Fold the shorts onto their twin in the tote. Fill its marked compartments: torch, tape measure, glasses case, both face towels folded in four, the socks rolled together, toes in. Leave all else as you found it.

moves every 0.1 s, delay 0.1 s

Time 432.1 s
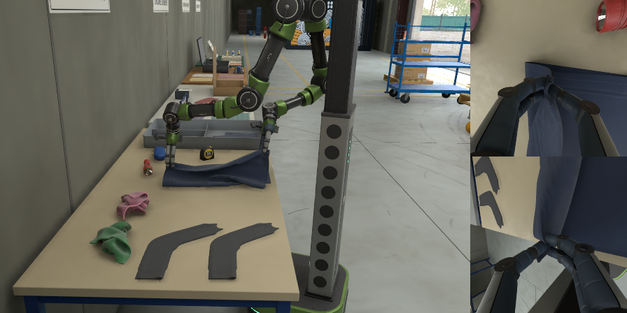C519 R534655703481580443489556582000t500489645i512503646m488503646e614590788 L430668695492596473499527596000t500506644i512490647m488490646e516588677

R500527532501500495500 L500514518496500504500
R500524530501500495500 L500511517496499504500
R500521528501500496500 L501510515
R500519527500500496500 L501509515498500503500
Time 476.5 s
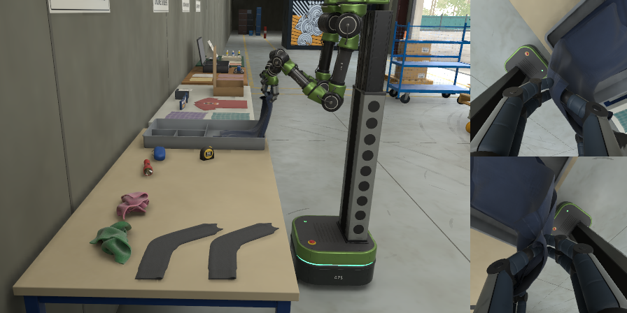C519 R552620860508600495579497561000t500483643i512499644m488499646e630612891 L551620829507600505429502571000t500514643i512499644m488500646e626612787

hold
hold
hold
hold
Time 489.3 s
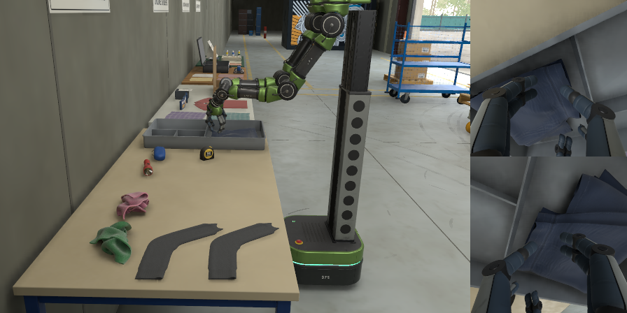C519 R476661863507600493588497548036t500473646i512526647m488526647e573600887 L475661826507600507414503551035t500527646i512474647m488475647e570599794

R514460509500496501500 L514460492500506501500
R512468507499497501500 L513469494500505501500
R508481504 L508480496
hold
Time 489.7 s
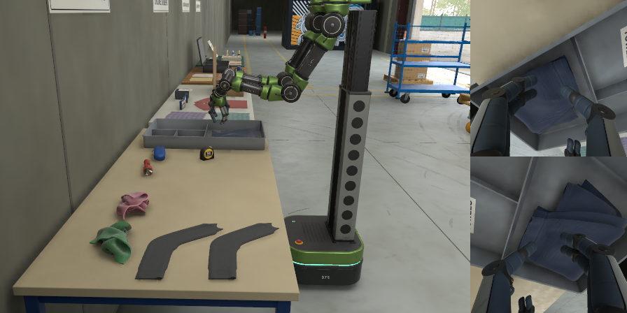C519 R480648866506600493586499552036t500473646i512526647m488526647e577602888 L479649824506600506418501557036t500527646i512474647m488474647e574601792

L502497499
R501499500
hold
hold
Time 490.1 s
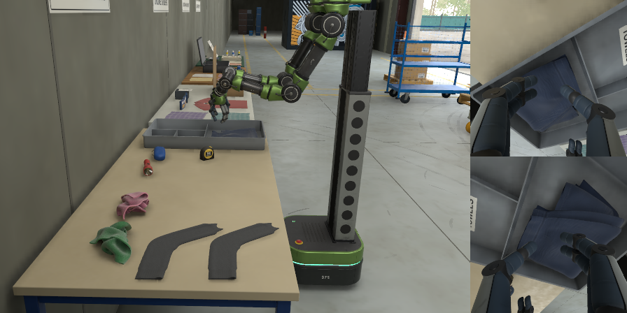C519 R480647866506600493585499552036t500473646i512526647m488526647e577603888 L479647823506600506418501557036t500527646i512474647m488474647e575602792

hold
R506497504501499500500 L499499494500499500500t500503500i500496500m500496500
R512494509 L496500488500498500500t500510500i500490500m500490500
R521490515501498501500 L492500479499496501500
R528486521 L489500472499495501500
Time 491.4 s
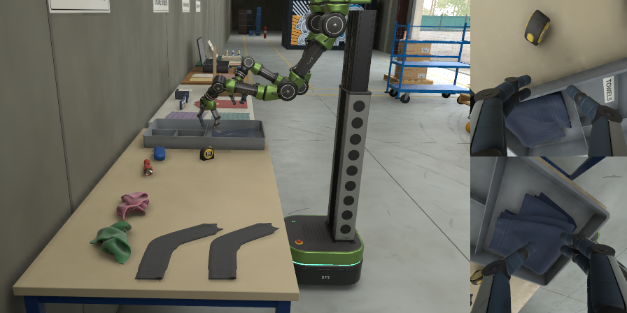C519 R508634886503600496582500558036t500473646i512526647m488526647e602611894 L466649795503600504410501543055t500537646i512465647m488464647e567597784

R549476538502497501500 L479501449498491501500
R548477537502497501500 L480501450498492501500
R544479534501497501500 L482501454498493502500
R539482529501497500500 L484501460498494502500
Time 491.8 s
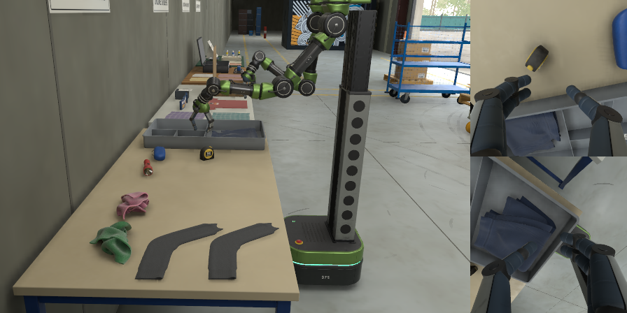C519 R525626898501600499579500561036t500473646i512526647m488526647e613612894 L458649778502600502406501534055t500537646i512465647m488464647e560592778

R531485523501498500500 L488500469498495501500
R523489517 L491500478498496501500
R514493511501499500500 L495499487
R507497505
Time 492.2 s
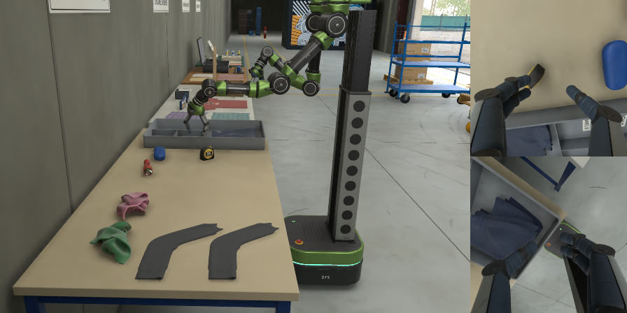C519 R536621905500600500578500563036t500473646i512526647m488526647e619612893 L452650767500600501404500528055t500537646i512465647m488464647e554588774

hold
hold
L501499500
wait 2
L502499499 B500500499
L503499498500499500500 B501500498
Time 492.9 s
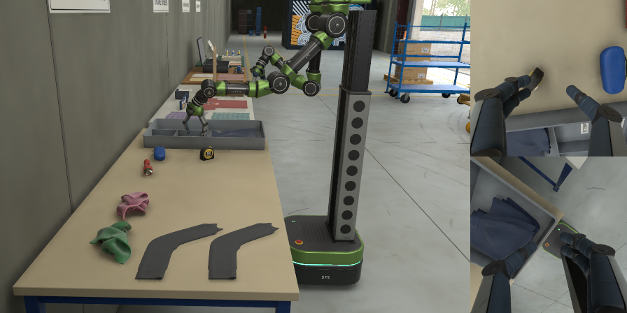C519 R538620906500600500577500563036t500473646i512526647m488526647e619612893 L451650765500600500404500527055t500537646i512465647m488464647e554587773

L505499496 B501501497
L505499495 B501501496
L506499493500499500500 B501501495
L508499492 B502501493
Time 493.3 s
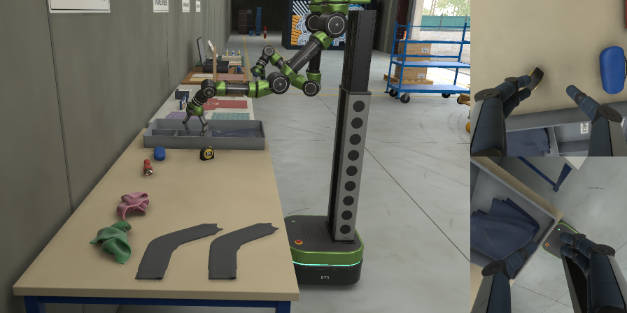C519 R538620907500600500578500563036t500473646i512526647m488526647e619612893 L451650766500600500404500527055t500537646i512465647m488464647e554588773

L509499491500498500500 B502502492
L510500489500498500500 B503502491
L511499488500497500500 B503502491
L512499486500497500500 B503502490
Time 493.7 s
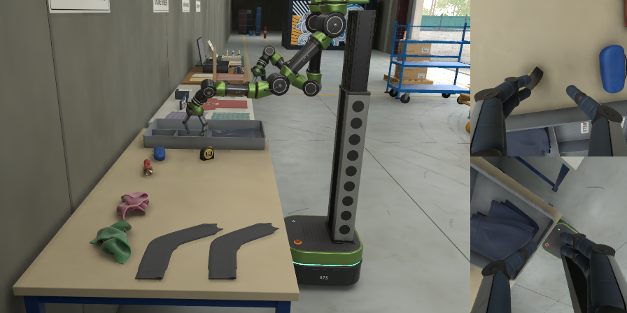C519 R538620909500600500579500561036t500473646i512526647m488526647e619612893 L451650766500600500404500528055t500537646i512465647m488464647e554589774

L513499486500497500500 B503502489
L515499484500497500500 B503502487
L515499482500497500500 B504503486
L516500481500496500500 B504503485
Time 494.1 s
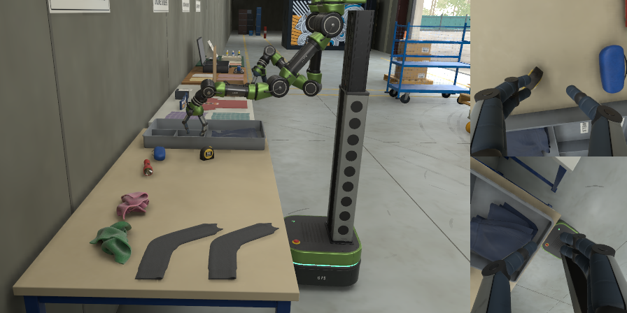C519 R539620911500600500581500558036t500473646i512526647m488526647e620612893 L451650766500600500404500527055t500537646i512465647m488464647e554592774

L517499480500496500500 B505503485
L518500479500496500500 B505503484
L519499478500496500500 B505504483
L520499477500496500500 B505504482
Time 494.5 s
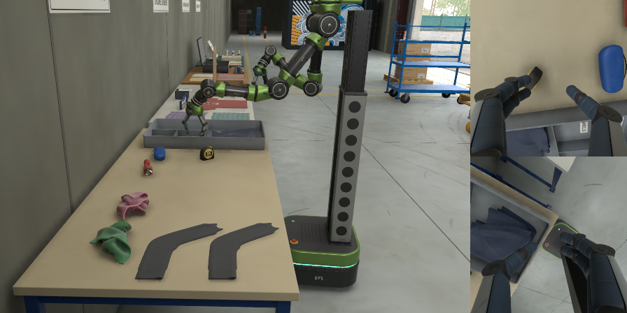C519 R541620914500600500584500555036t500473646i512526647m488526647e620612892 L451650766500600500404500527055t500537646i512465647m488464647e553595774

L521499475500495500500 B505503482
L522499475500495500500 B505503481
L523499474500495500500 B506504480
L523499473500495500500 B506505479
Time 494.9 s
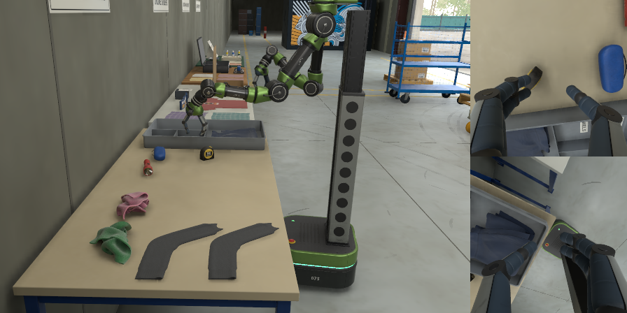C519 R543620917500600500586500550036t500473646i512526647m488526647e621612892 L451650766500600500404500528055t500537646i512465647m488464647e553598775

L524500471500495499500 B506504478
L524500471500495499500 B506504478
L526499470500494500500 B507504477
L526498470499494500500 B507505477
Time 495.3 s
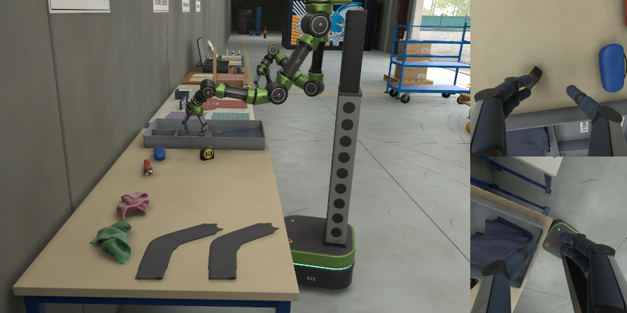C519 R545620921500600500589500545036t500473646i512526647m488526647e622612891 L450650767500600500404500528055t500537646i512465647m488464647e553601776

L527499469500494500500 B507505476
L527499468500494500500 B507505476
L528500467500494500500 B507505475
L528499467500494500500 B507505475
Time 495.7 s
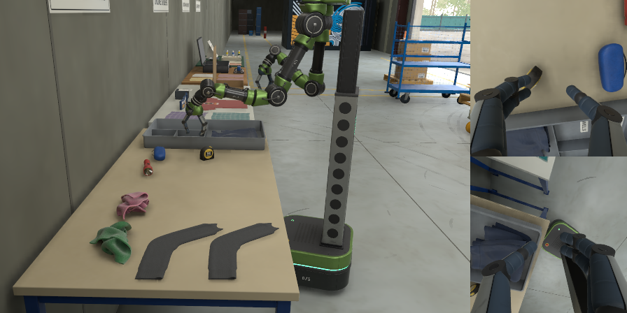C519 R548620926500600500592500539036t500473646i512526647m488526647e623612890 L450650767500600501404500528055t500537646i512465647m488464647e552604777

L528499467499493500500 B507505474
L528499466499493500500 B508505474
L529500466499493500500 B508505474
L529500466500494499500 B508505474
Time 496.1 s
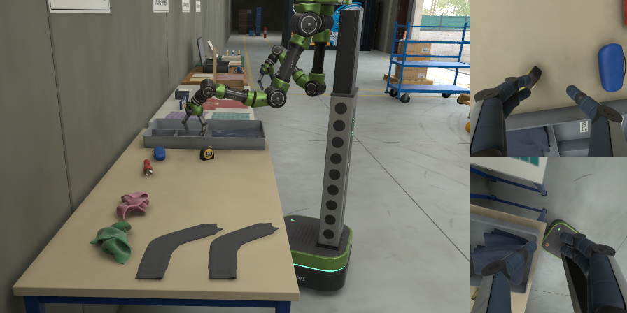C519 R552620930500600500595500532036t500473646i512526647m488526647e623612889 L450650767499600500404499528055t500537646i512465647m488464647e551606779

L530500466500494499500 B507505474
L530499465500493500500 B507505473
L530499465500493500500 B507505473
L530499465500493500500 B508505473
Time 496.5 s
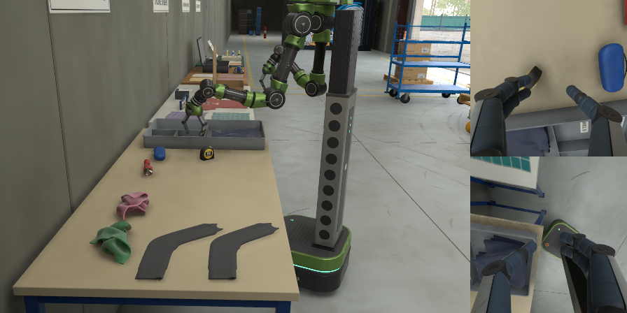C519 R556620934500600500597500525036t500473646i512526647m488526647e624612888 L450650767500600500404500528055t500537646i512465647m488464647e550608782

L530499465500493500500 B508505474
L530500465500493500500 B508505474
L529499465499494500500 B508505473
L529499465499494500500 B508506473
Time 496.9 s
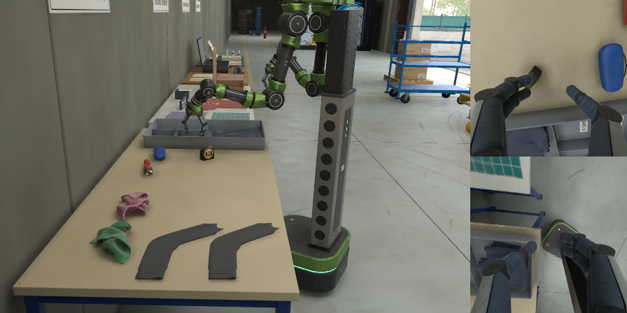C519 R560620938500600500599500517036t500473646i512526647m488526647e625612887 L450650767500600501404500528055t500537646i512465647m488464647e549610785

L529499466500494499500 B507506474
L529499466500493499500 B507505475
L529499466500493500500 B507504474
L529499466500493500500 B507505474
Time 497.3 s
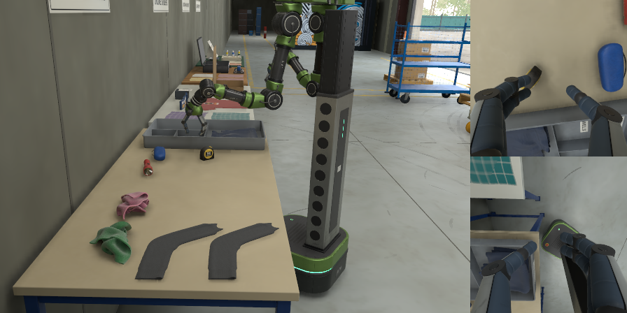C519 R565620942500600500600500510036t500473646i512526647m488526647e625612886 L450650767500600500404500528055t500537646i512465647m488464647e547611789

L529499468500494500500 B507505475
L528499467500494500500 B507505476
L527500468499494500500 B507505476
L526500468499494500500 B507505476
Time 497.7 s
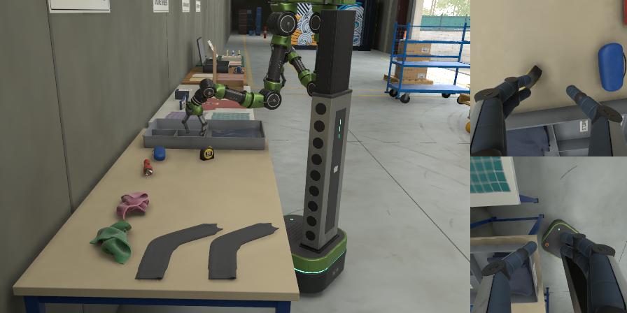C519 R570620945500600500600500502036t500473646i512526647m488526647e626612885 L450650767500600501404500528055t500537646i512465647m488464647e546611793

L526500469499494500500 B507504477
L525499470500494500500 B507504478
L525499471500495499500 B506504478
L524499472500495499500 B506504478
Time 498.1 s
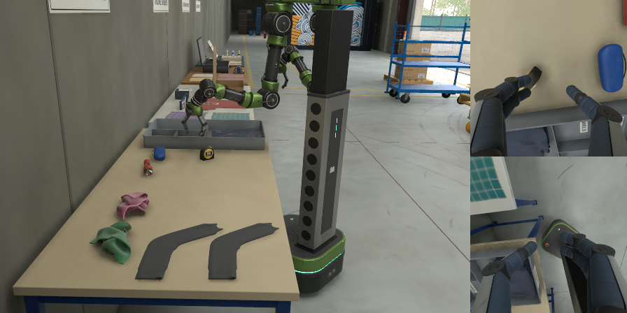C519 R574620947500600500600500496036t500473646i512526647m488526647e626612884 L450650767500600500404500528055t500537646i512465647m488464647e544612798

L523499472500495500500 B506504479
L523499473500495500500 B506504480
L522499474500495500500 B505504481
L521500475499495500500 B505504482
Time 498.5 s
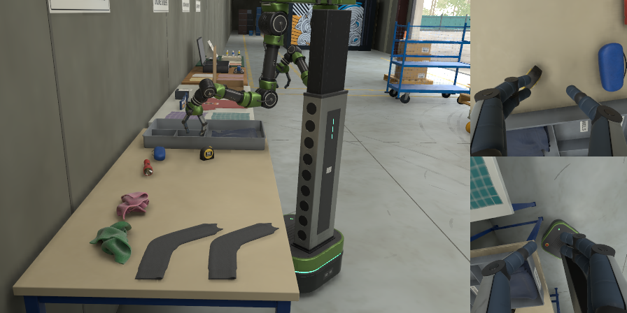C519 R579620950500600500599500490036t500473646i512526647m488526647e627612883 L450650767500600501404500528055t500537646i512465647m488464647e541612802

L520500476500495500500 B505504483
L519500477500496500500 B505503484
L518499479500496500500 B504503484
L517499480500496500500 B504503485
